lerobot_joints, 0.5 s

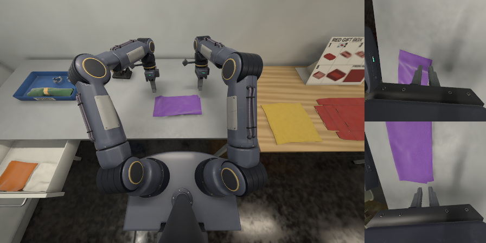R joints -15 62 -7 50 -10 94 -80, 553 -107 922, -37 -4 -93, 92 9 -38, 16. L joints 5 56 22 59 -30 94 -63, 539 168 922, -37 -4 -93, 92 9 -37, 16. Torso joints 494. Base. Head 0 63. Camera 37 0 1487, 45 0 -89, 0 -100 0
{"right_j1.pos": -15.4, "right_j2.pos": 61.6, "right_j3.pos": -7.5, "right_j4.pos": 50.3, "right_j5.pos": -9.7, "right_j6.pos": 94.5, "right_j7.pos": -80.1, "right_grip.pos": 14, "left_j1.pos": 5.0, "left_j2.pos": 56.0, "left_j3.pos": 22.3, "left_j4.pos": 59.2, "left_j5.pos": -29.8, "left_j6.pos": 94.0, "left_j7.pos": -63.3, "left_grip.pos": 14, "t1.pos": 493.5, "forward.pos": 0.0, "left.pos": 0.0, "turn_left.pos": 0.0, "pan.pos": -0.1, "tilt.pos": 63.0}

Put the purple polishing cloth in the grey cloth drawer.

{"right_j1.pos": -15.7, "right_j2.pos": 61.6, "right_j3.pos": -7.0, "right_j4.pos": 50.5, "right_j5.pos": -10.2, "right_j6.pos": 94.3, "right_j7.pos": -81.9, "right_grip.pos": 38, "left_j1.pos": 5.0, "left_j2.pos": 53.9, "left_j3.pos": 22.0, "left_j4.pos": 63.0, "left_j5.pos": -29.3, "left_j6.pos": 91.1, "left_j7.pos": -59.6, "left_grip.pos": 42, "t1.pos": 493.6, "forward.pos": 0.0, "left.pos": -0.2, "turn_left.pos": 0.0, "pan.pos": -0.1, "tilt.pos": 63.0}
